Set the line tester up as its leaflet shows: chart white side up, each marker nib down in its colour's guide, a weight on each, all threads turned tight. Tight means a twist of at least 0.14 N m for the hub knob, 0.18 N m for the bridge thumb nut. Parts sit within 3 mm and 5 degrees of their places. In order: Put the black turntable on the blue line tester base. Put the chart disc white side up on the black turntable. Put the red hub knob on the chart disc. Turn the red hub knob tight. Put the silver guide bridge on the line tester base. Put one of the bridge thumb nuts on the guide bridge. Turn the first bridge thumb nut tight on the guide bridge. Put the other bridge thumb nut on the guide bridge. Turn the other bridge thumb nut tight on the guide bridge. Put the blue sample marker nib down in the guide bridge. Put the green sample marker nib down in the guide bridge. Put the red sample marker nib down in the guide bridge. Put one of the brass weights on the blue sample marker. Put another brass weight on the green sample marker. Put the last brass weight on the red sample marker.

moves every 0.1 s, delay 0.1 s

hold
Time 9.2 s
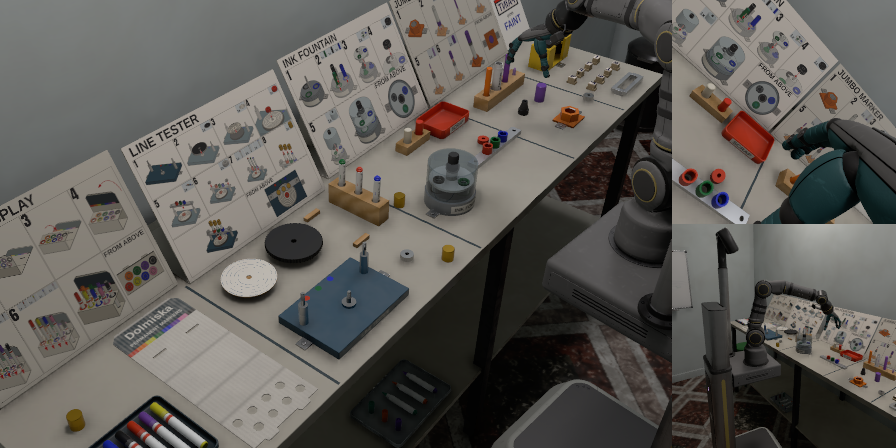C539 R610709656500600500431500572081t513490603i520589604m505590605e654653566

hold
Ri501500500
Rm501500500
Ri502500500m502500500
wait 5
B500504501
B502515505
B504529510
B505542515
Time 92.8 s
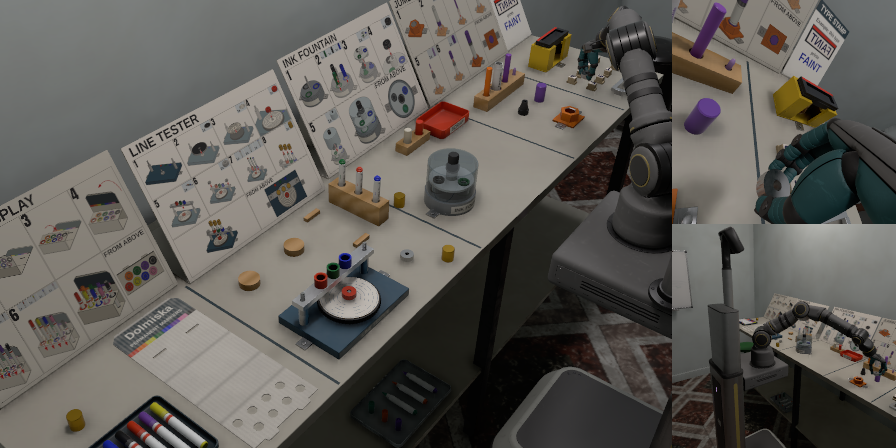C539 R664744715501600501478499597021t513521604i520555606m505555605e651677617

R456470452499456501500
R455474451499456501500
R453476451499457500500
R452478450499457500500
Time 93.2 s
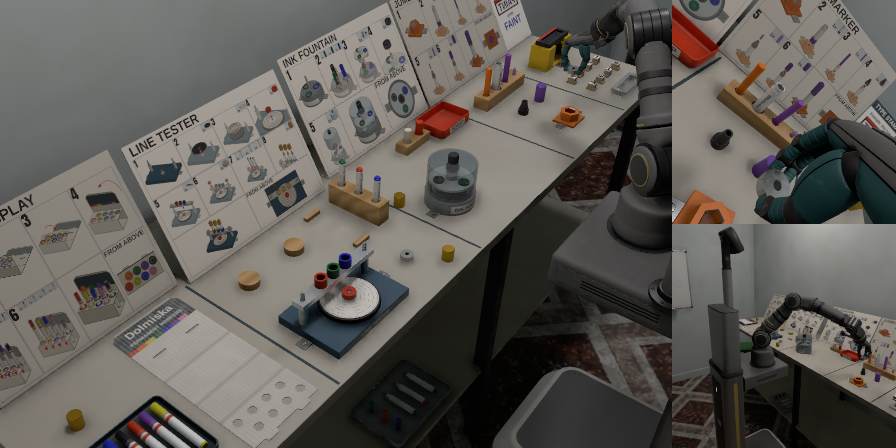C539 R648733698500600501431499572021t513521604i520555606m505555605e654666606

R452480449499457500500
R452482449498456500500
R452484449498456500500
R452485449498457500500
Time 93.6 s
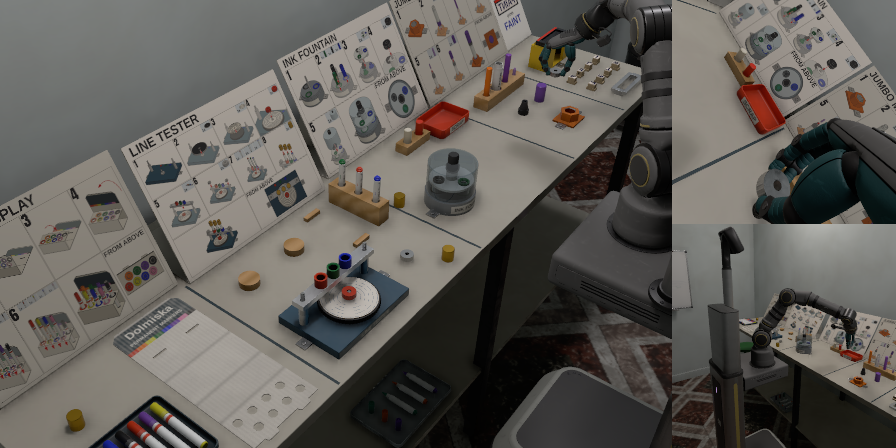C539 R632725680500600501404500528021t513521604i520555606m505555605e654661599

R452487448499457500500
R452488448499457500500t500512497
R451489448499457500500
R451490448499457500500
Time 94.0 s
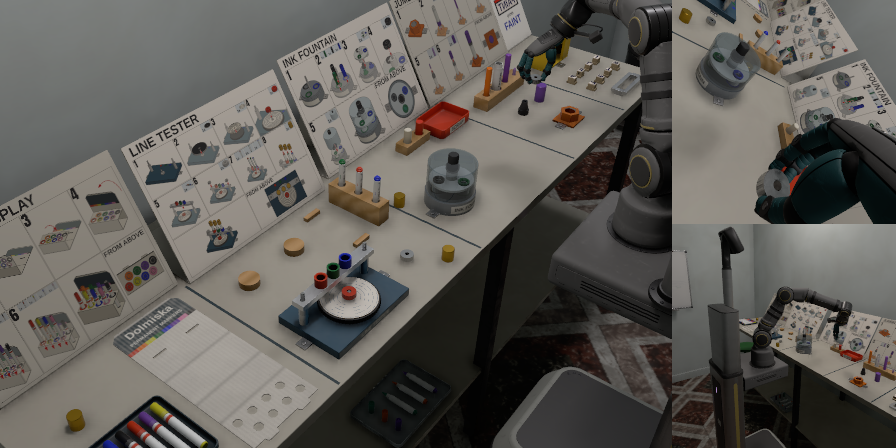C539 R615720662500600501403500476021t513521604i520555606m505555605e651659595

R451491448499456500500
R452493448499456500500e479503497
R452494448499457499500
R451496448499457499500
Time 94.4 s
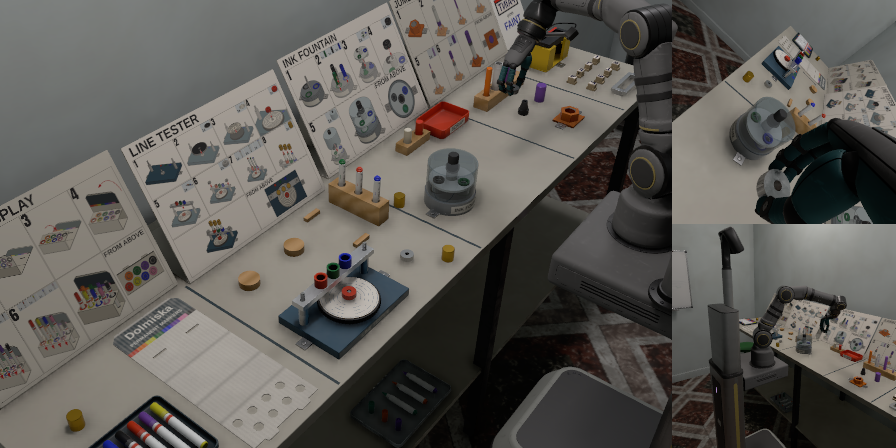C539 R598717643500600501429500430021t513522604i520555606m505555605e646659593

R456498453499461500500
R463501461499467500500
R474503472499477500500
R485504483500486500500
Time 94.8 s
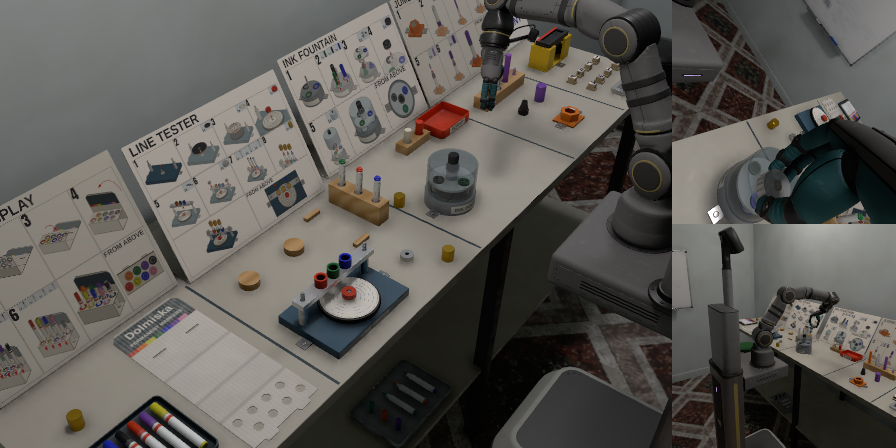C539 R583716626500600500470500404021t513522604i520555606m505555605e638662593

R493503492500493501500
hold
hold
R500500501
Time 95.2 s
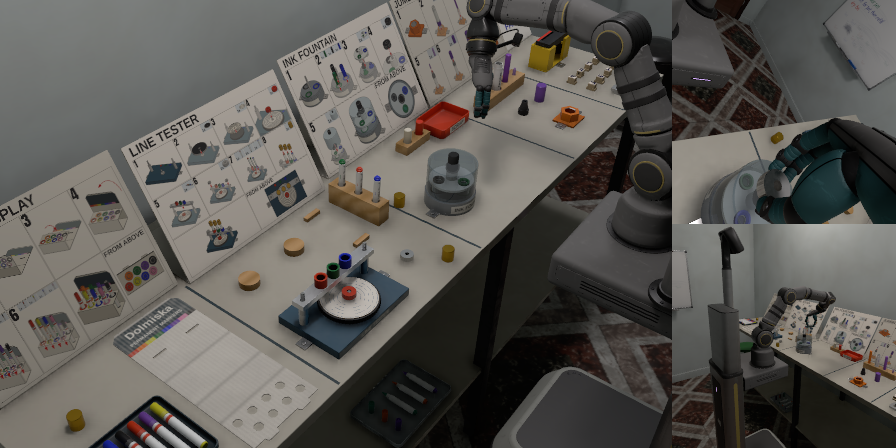C539 R579717621500600500483500401021t513522604i520555606m505555605e635663593

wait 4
R501499501
hold
hold
R501500501
hold
hold
B500502500
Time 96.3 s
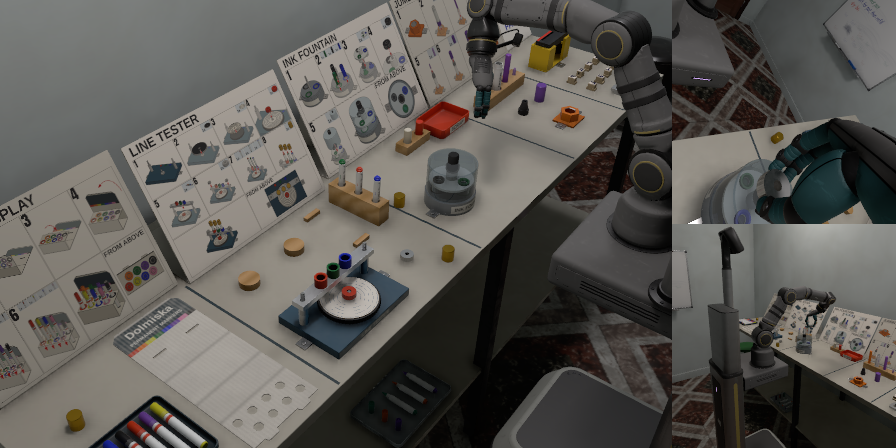C539 R579718622500600500483500401021t513522604i520555606m505555605e635663593

B499509500
B498518500
R499499498500500499500 B497529500
B497538499
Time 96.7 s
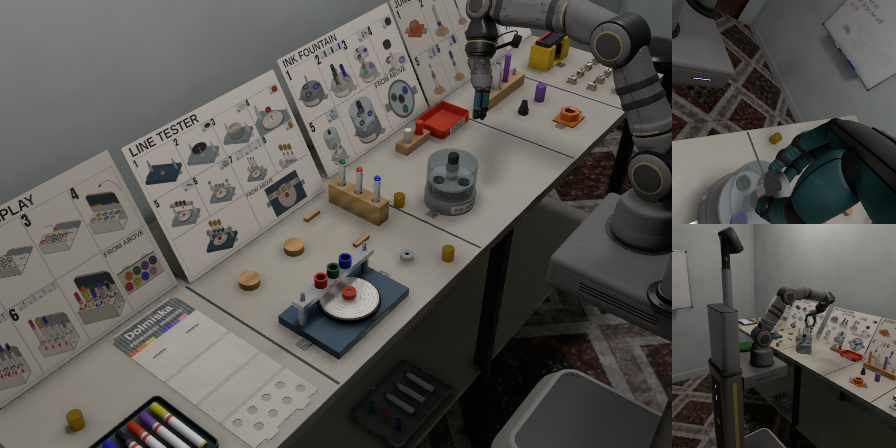C539 R577718619499600500483500401021t513522604i520555606m505555605e633663590

B496547499
B496554499
B495561499
B494566499
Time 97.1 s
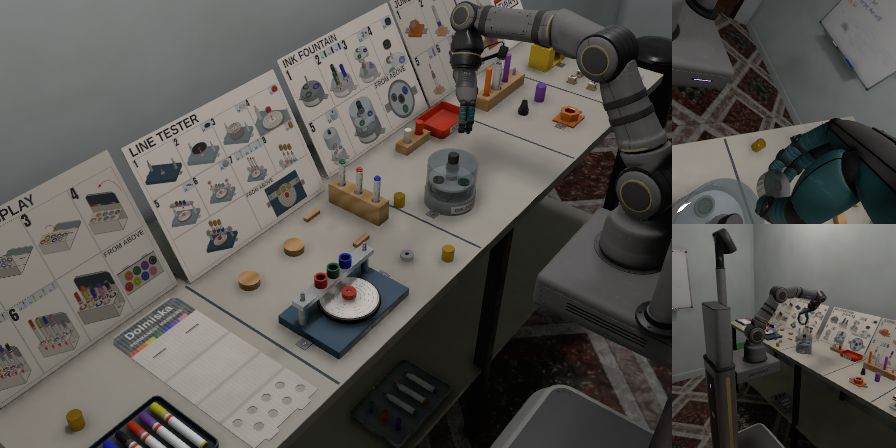C539 R567717604500600500483500401021t513522604i520555606m505555605e622663575

B494569499
B494571499
B494571499
B494570499
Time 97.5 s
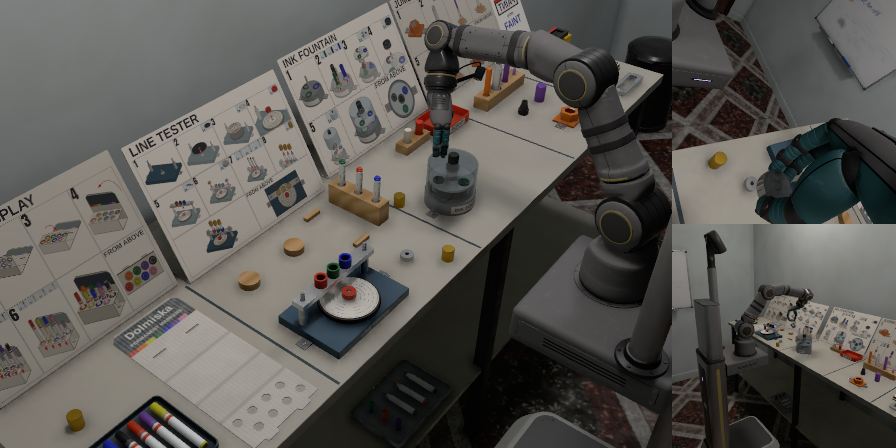C539 R551717580500600500483500402021t513522604i520555606m505555605e606663552

B494568499
B495564499
B495558499
B496551499
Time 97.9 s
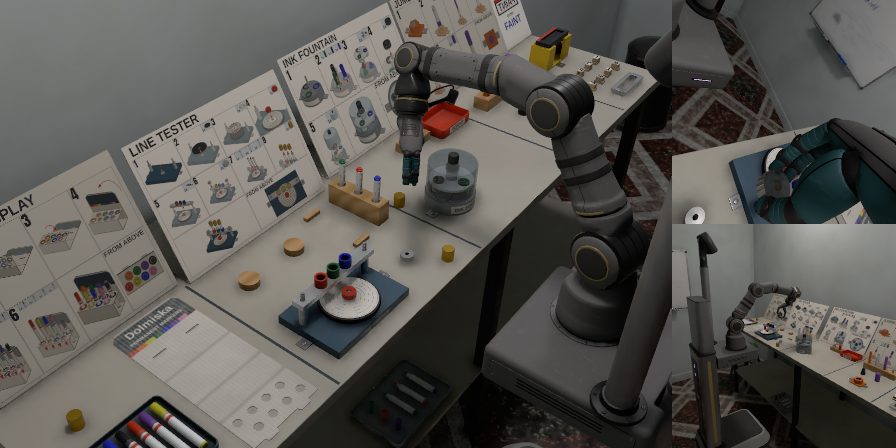C539 R535717557500600500482500402021t513522604i520555606m505555605e590663528

B496544500
B497535500
B498525500
B499515500
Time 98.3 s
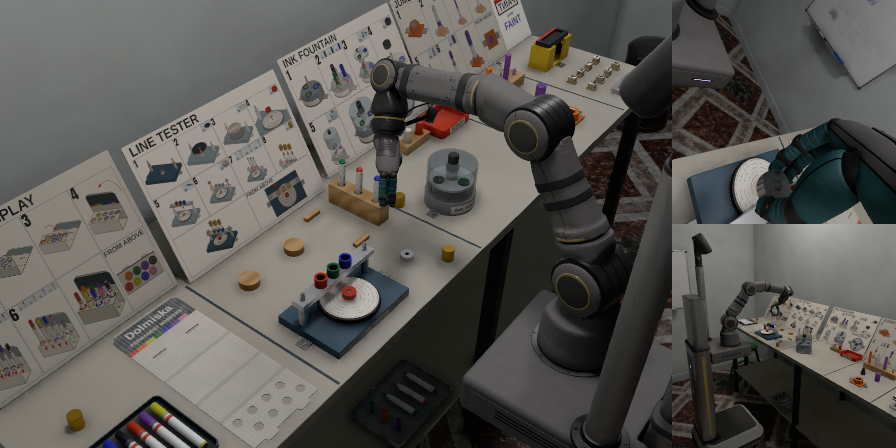C539 R524717541500600500482500402021t513522604i520555606m505555605e580663513

hold
hold
hold
hold
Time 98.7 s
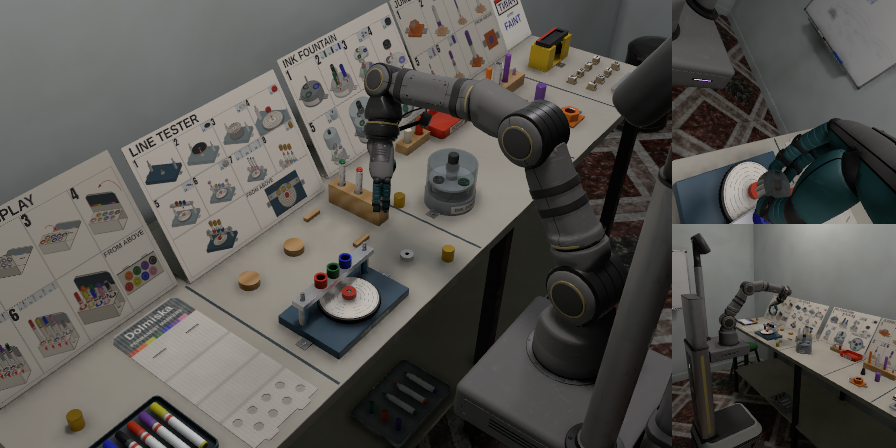C539 R522717539500600500482500402021t513522604i520555606m505555605e577663510

R491509506
R484520511
R480537514500499500500
R482548512
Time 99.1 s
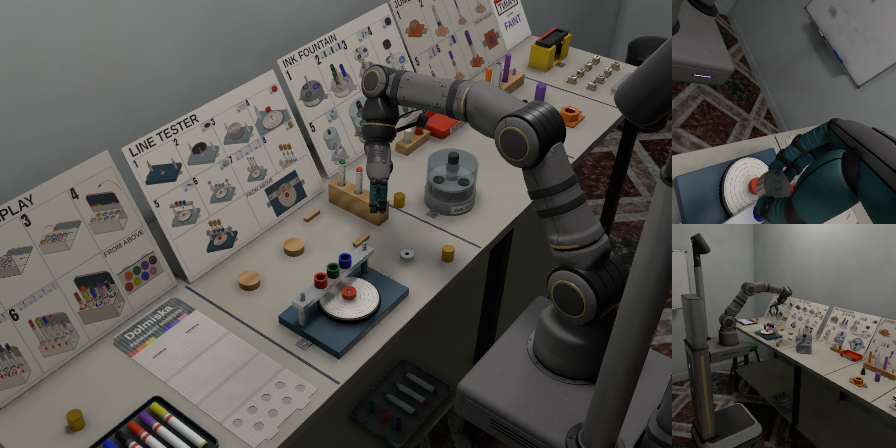C539 R519720540500600500482500402021t513522604i520555606m505555605e575665512

R488549508
R493542505500499501500
R497528502
R499516501
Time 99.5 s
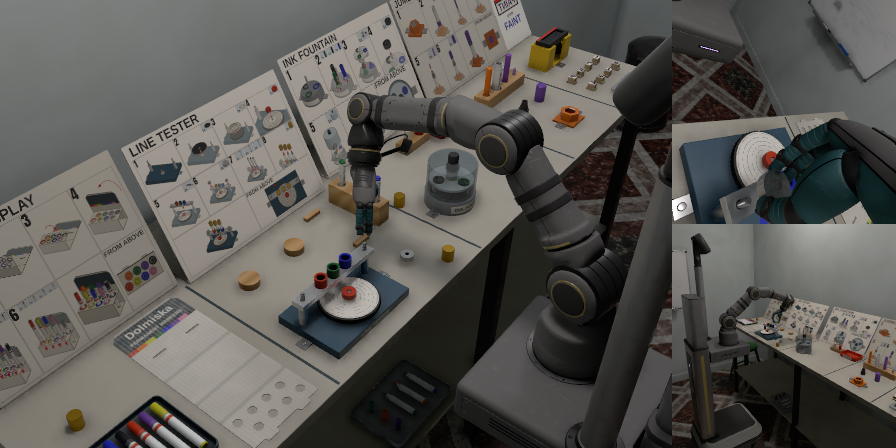C539 R514737544500600500484500401021t513522604i520555606m505555605e570672517

hold
hold
hold
hold
R501503501t500514496i499491497
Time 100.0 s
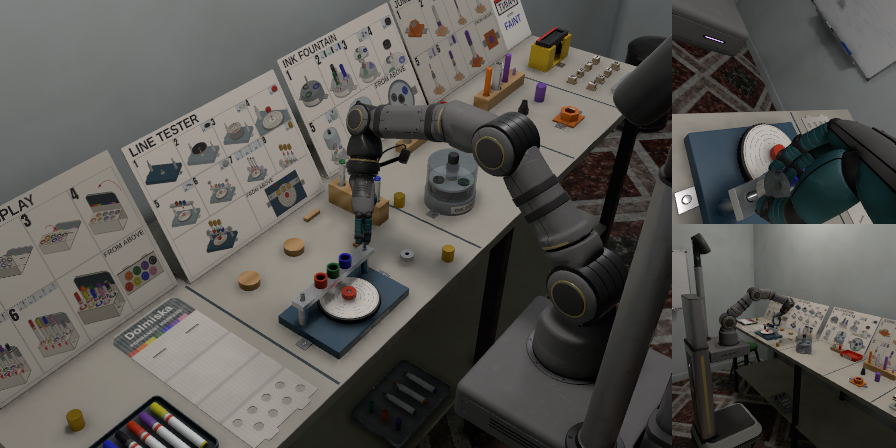C539 R514741544500600500484500401021t513522604i520555606m505555605e569673518

R501506501500502500500t500515496
R501507501500508500500m500494498
R501506501500515500500t502515496
R501505500500520500500
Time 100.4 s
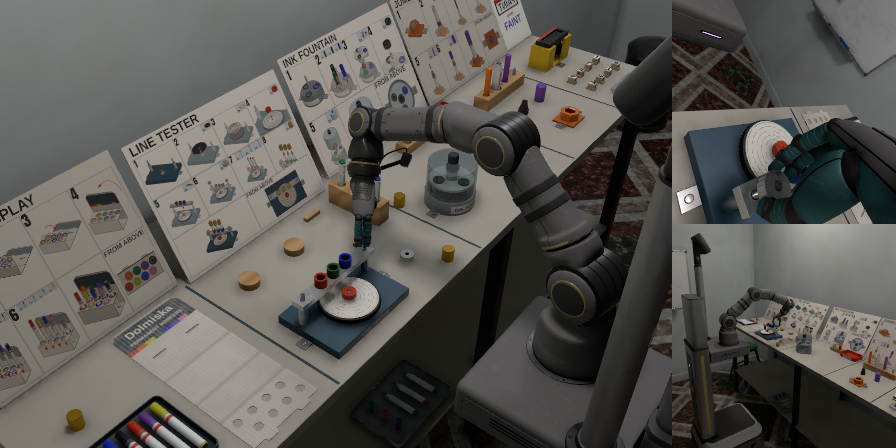C539 R514743544500600500479500402020t511522604i520554605m505555605e569673518

R501505500500523500500
R500505500500523500500
R500505501500523500500
R500505501500522500500
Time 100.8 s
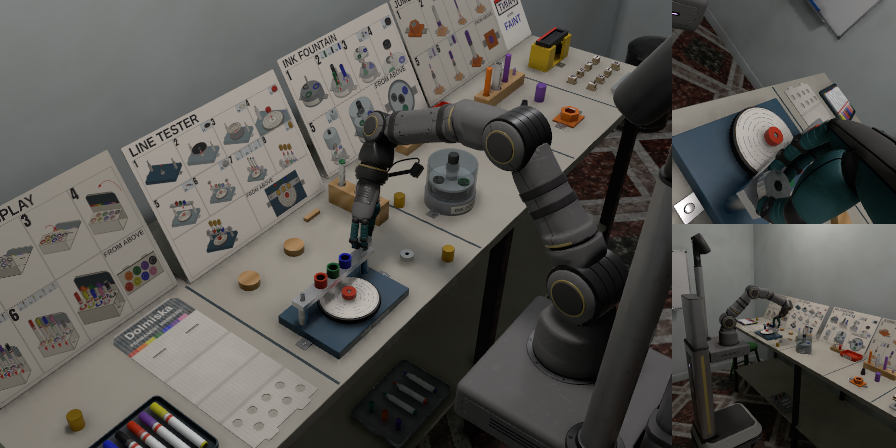C539 R514745544500600500453500412021t512522604i520554605m505555605e573669516

R500505501500525500500
R500503501500538500500
R500501501500552500500
R500500501501563500500
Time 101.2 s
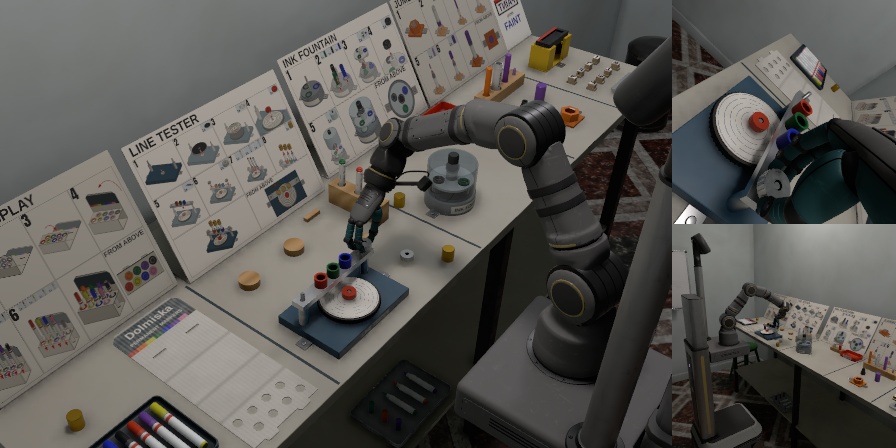C539 R514746544500600500424500435021t512522604i520555605m505555605e577665513

R500501501501566500500
R501501501500565500500
R501501501500563500500
R501501501500554500500e504492470
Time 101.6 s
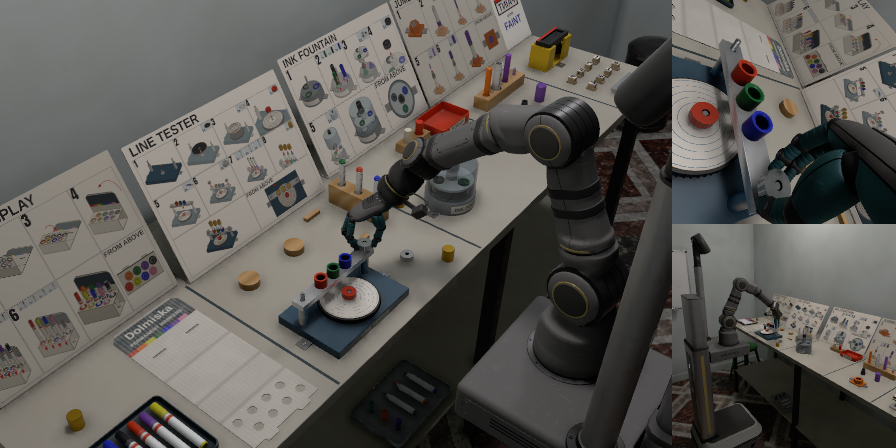C539 R514747544500600500400500509020t512522604i520555605m505556605e585656500

R501500501501543500500
R501501501501534500500
R501501501500531500500
R500501501500532499500
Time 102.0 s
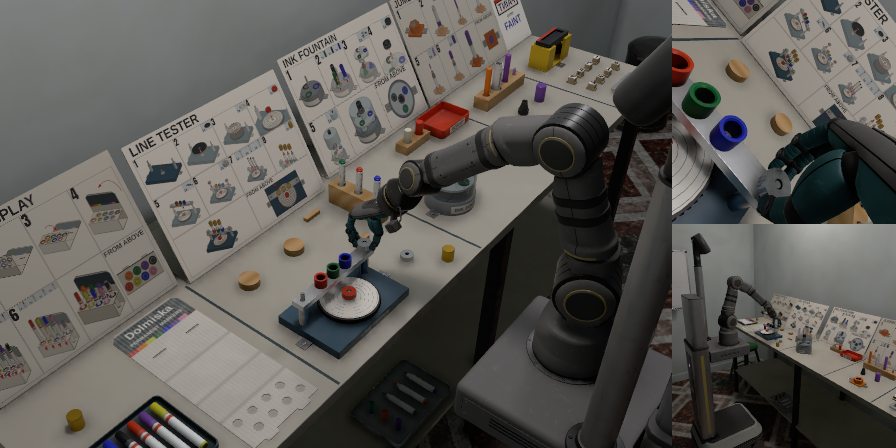C539 R514747544500600500419500559020t512523604i520555605m505556605e586654490

R500501501500536499500t503513496i498490497
R501500502501540498500
R501500502502546499500
R501499502502554498500
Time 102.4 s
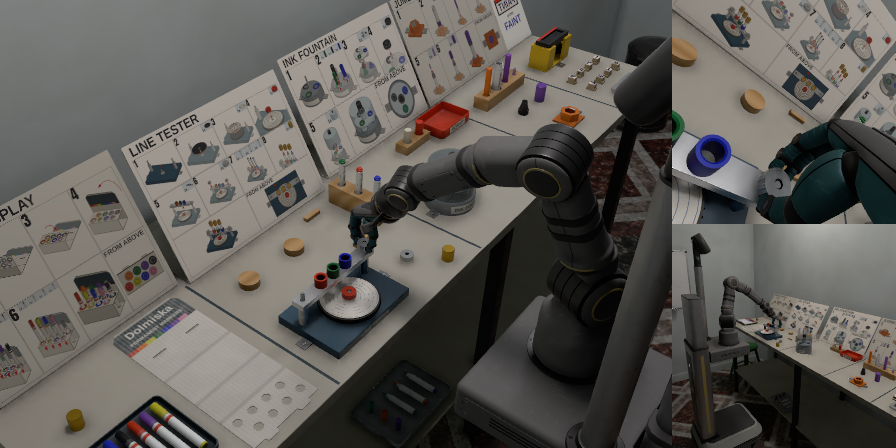C539 R514747544499600498453501588020t513523604i520555605m505556605e577656479

R500499501502553499500
R500500500501537499500
hold
hold
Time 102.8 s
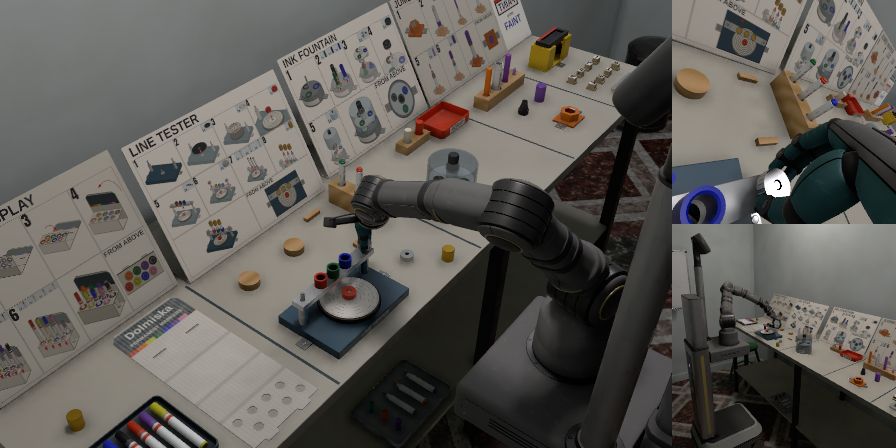C539 R514747544499600500506500600020t514522604i520555605m505555605e563667464

hold
R500500501500501499500t500512497i499492498m500495499
R500500501500500499500t500505499i499497499m500498499
R501500501500485499500t500499500i500501500m500501500
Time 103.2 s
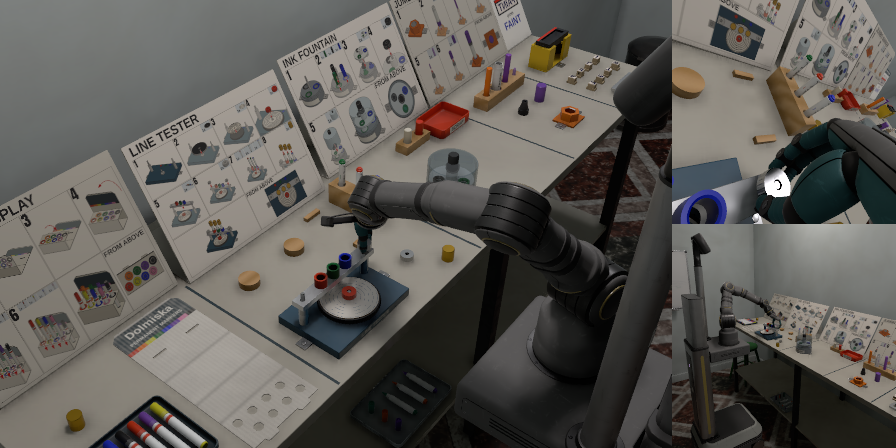C539 R514747544500600500509500600021t514522604i520555605m505555605e562669463

R501500501500466500500
R501500501500452500500t500498500i500502500m500502500
R501501500499448500500t500498500i500502500m500502500
R500500500500453500500t500496500i500505500m500505500
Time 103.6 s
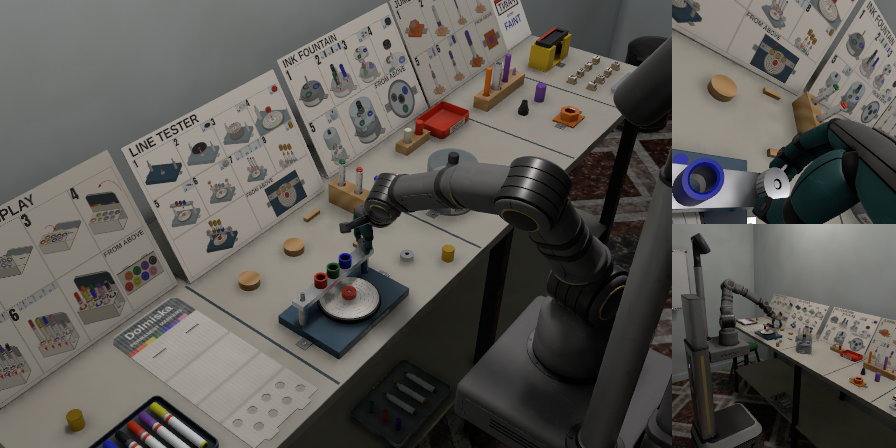C539 R514747544501600500469500595025t514520604i520558605m505557605e569662468

R500499501500460501500t499492500i500510500m500509500
R500498501500466501500t499494500
R496497505500475501500i500505500
R490496509500486501500t499498500
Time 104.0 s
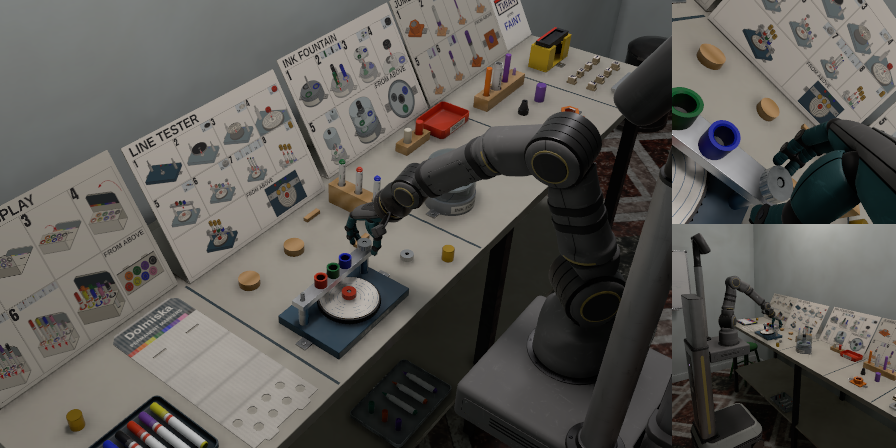C539 R514747544501600500428501569040t513513604i520567605m505565605e582655485

R485497508
R486499502
R486500500
R486500501t502507500
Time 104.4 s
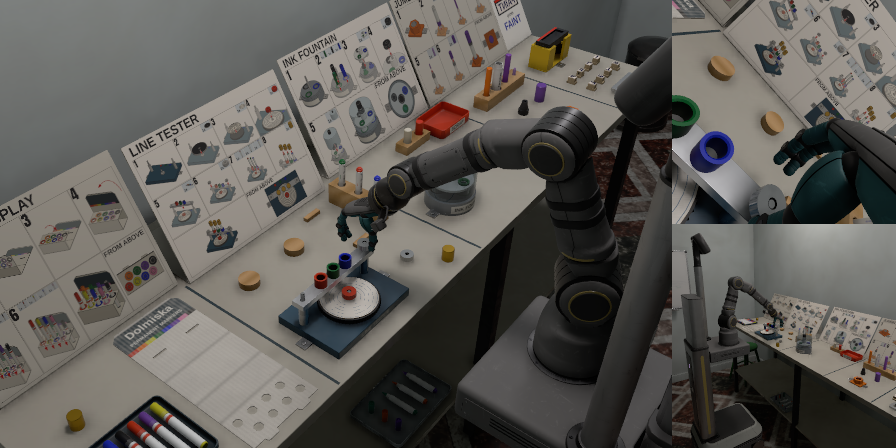C539 R510746546500600500423500563049t511506604i520567605m505566605e581655490

R487500505t502510500
R489500510t501512500e489505502
R494500514t499514500e491504504
R499500516t497514500e494503506
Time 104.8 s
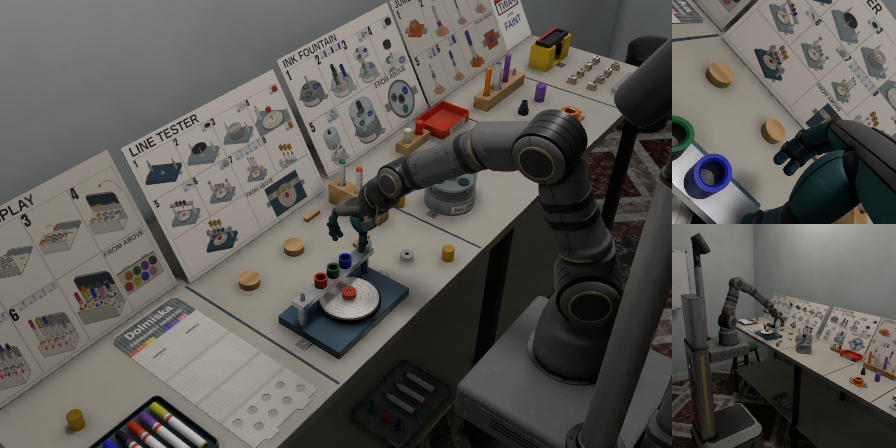C539 R505746547500600500423500563047t518507604i520567605m505566605e578656490

R506500515t494511500e500501507
R511500513t492507499
R514501507t491501500
R514501501t494496500
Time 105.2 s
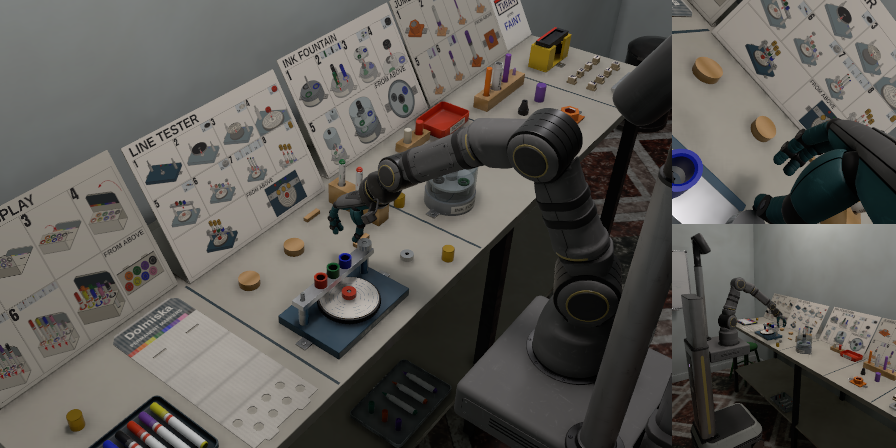C539 R507746551500600500423500564032t514522604i520567605m505566605e577657492

R513501496t496493500
R510501492t498490500
R506501489t500489501
R501501486t503488501
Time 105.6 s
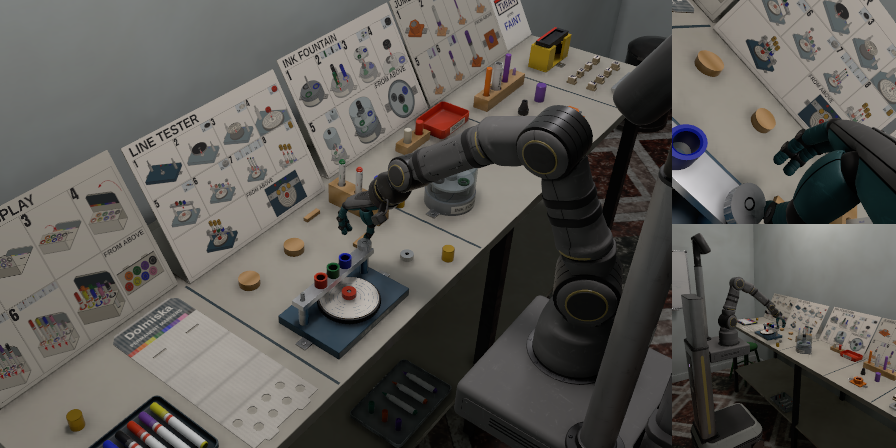C539 R511746550500600500423500563034t507520603i520567605m505566605e580656492

R496500487t505489501
R491501489t507492501
R487500494t510497501
R486500499t510502501
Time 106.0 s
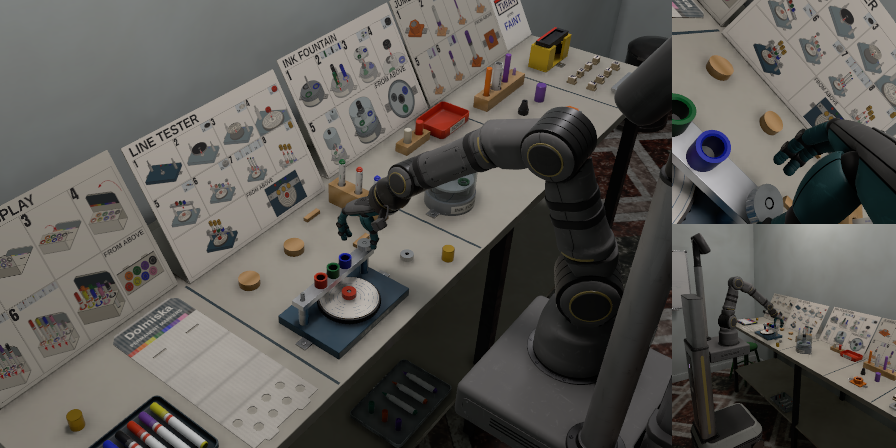C539 R510747546500600500423500563050t507504604i520567605m505566605e581655490

R487500504t508506501
R489500509t505509500
R494500513t502511500
R499500515t499512500
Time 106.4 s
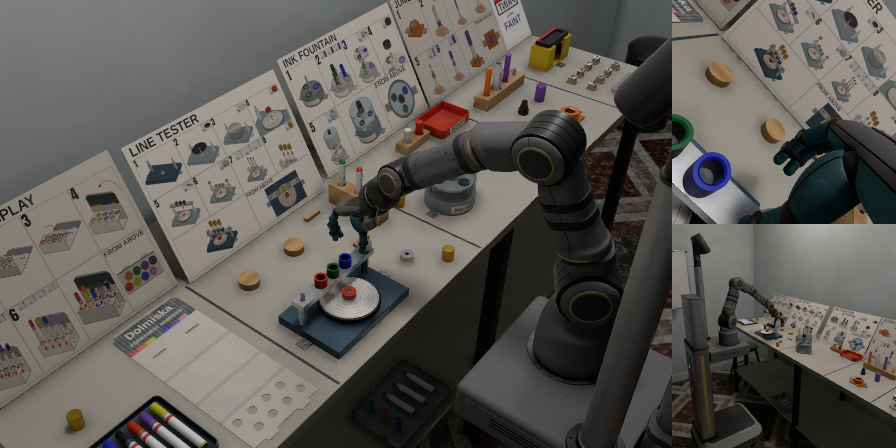C539 R506747547500600500423500563050t519504604i520567605m505566605e578657490

R505500515t497512500
R510500513t493510500
R513501509t490505500
R515501503t488499500
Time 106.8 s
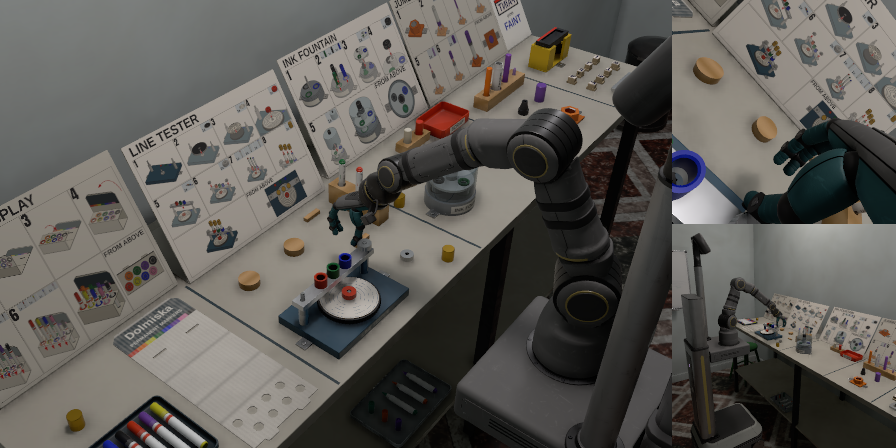C539 R506746551500600500423500564034t522520604i520567605m505566605e577657492

R514502497t489494500
R512501491t490489501
R507502488t494486501
R502501486t498484501
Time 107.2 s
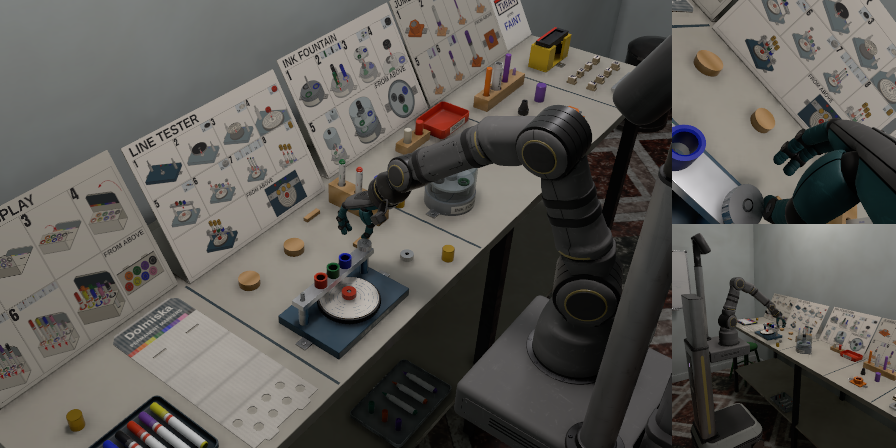C539 R511746550500600500423500564031t508523603i520567605m505566605e580656492

R498501488t502485501
Rt505489501
Rt508494501
Rt508499501
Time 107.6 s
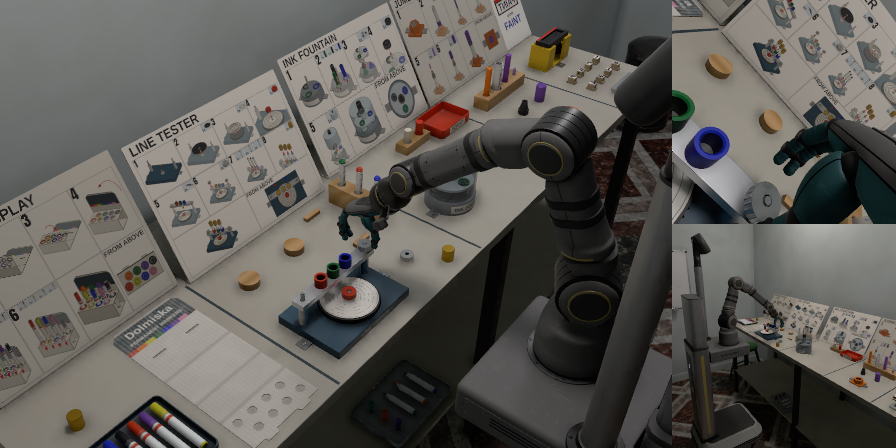C539 R511747547500600500423500563048t507506604i520567605m505566605e581655490

Rt507502501
Rt506504501
Rt504506500
Rt503507500
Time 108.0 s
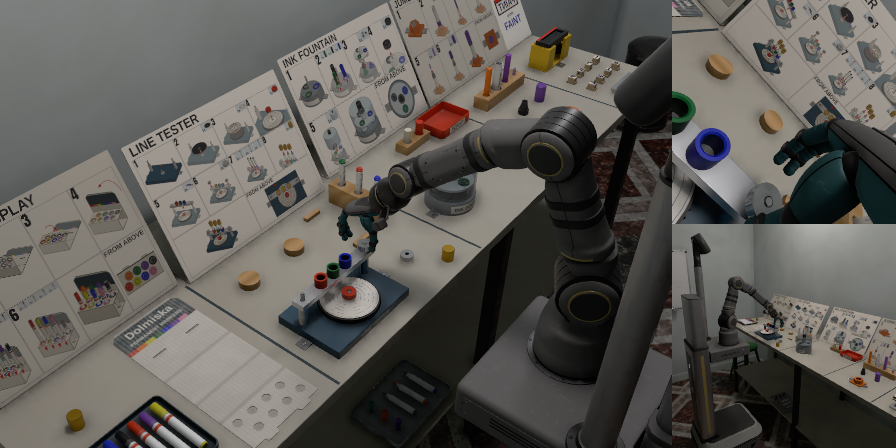C539 R511747547500600500423500564049t514505605i520567605m505566605e581655490

Rt502508500
R499500501t501509500
Rt501510500
Rt501510500
Rt500511499
Rt500512499
R497500501t500513499
R493500499t500513499
R489500498t500514499
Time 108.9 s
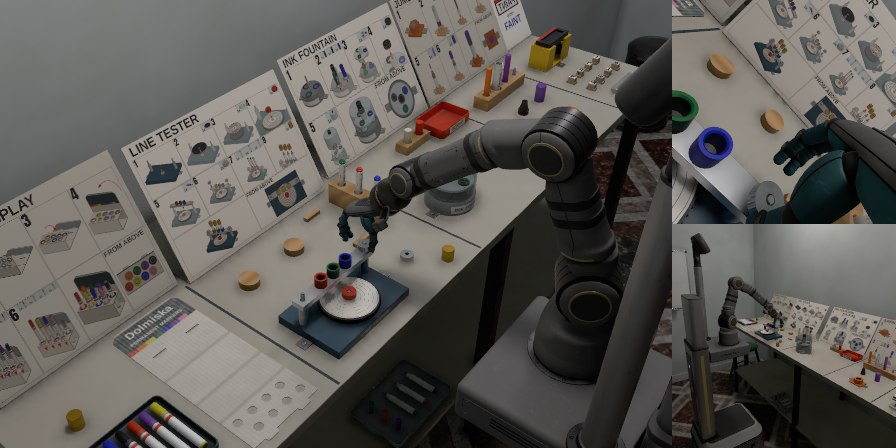C539 R511747546500600500423500564046t513508605i520567605m505566605e581655490

R486500500t501515499
R485500504
R488500509t500517498
R492500513t497514498
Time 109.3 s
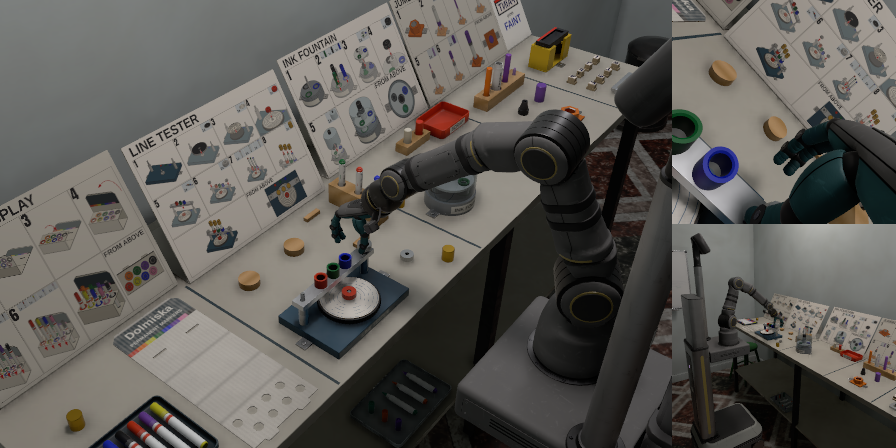C539 R506747545500600500423500564040t517514605i520567605m505566605e579656490

R498500515t496508498
R503500514t496501500
R507499512t498493501
R510499508t499489502
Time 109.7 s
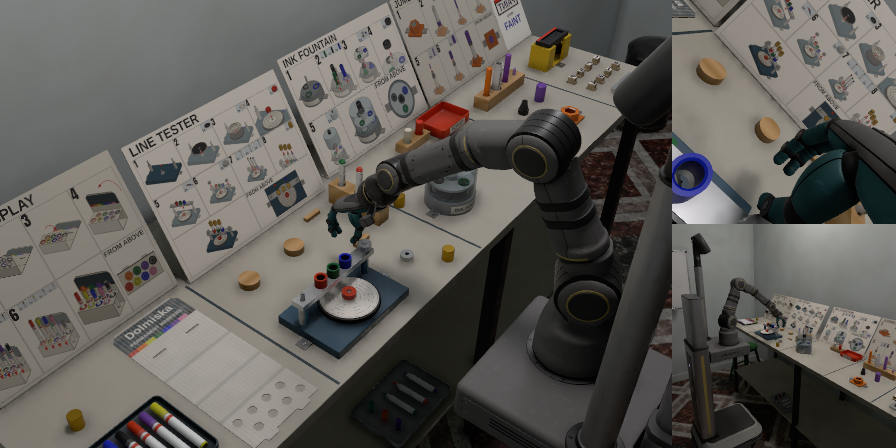C539 R506747550500600500423500564031t513524603i520567605m505566605e576657492

R512500503t500490501
R513501498t500489501
R512501493t500487501
R509501489t501485501
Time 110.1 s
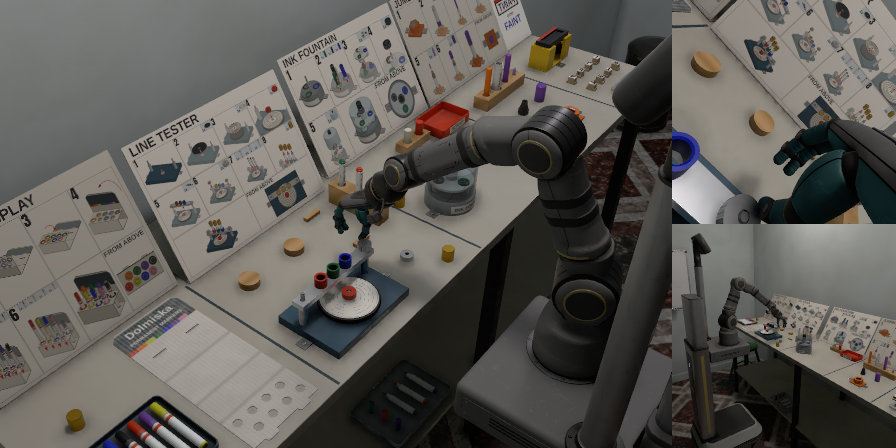C539 R509747552500600500423500564032t511522603i520567605m505566605e579657493

R504501485t503484501
R498501484t505485501
R492501487t508490500
R489501491t509497500
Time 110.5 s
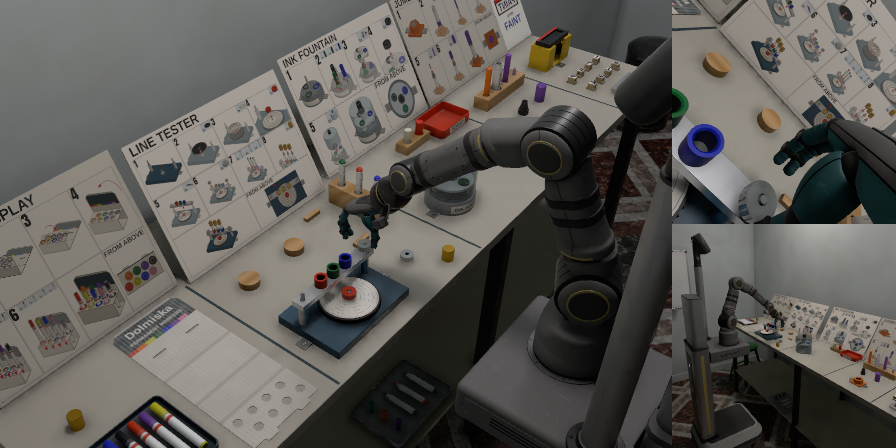C539 R511747547500600500423500563050t509504604i520567605m505566605e581655491

R487500497t506502500
R488500502t503505501
R489500507t501506501
R492500511t498507500
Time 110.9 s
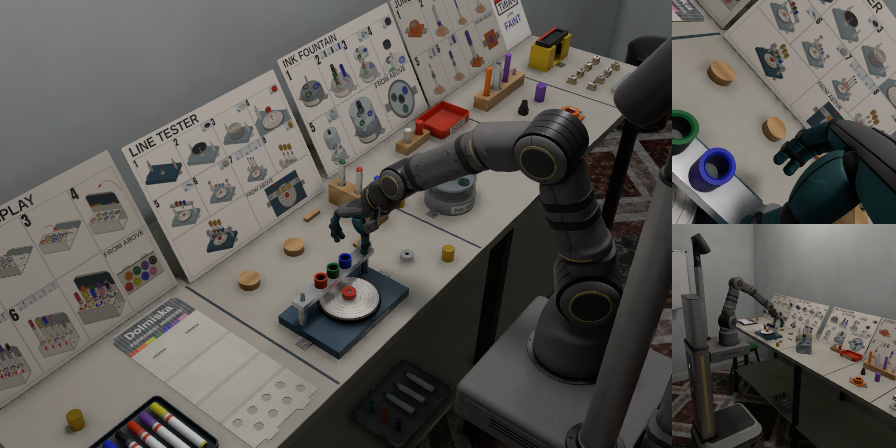C539 R506747546500600500423500564050t517504604i520567605m505566605e579656490

R497500514t497508500
R502500516t495509500
R508500515t493508500
R512498513t490503500i500496500m500497500
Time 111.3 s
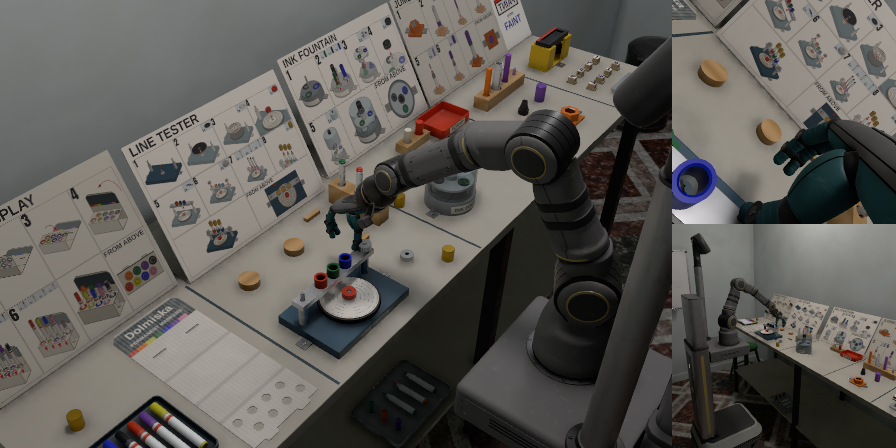C539 R505747550500600500423500564042t522513605i520567605m505566605e576658492

R512493508t491499500i500498500m500499500
R510488501t495503499i500496499m500496499
R512487488t499509498i499494499m500494499
R515490478t501512498i499493499m500493499
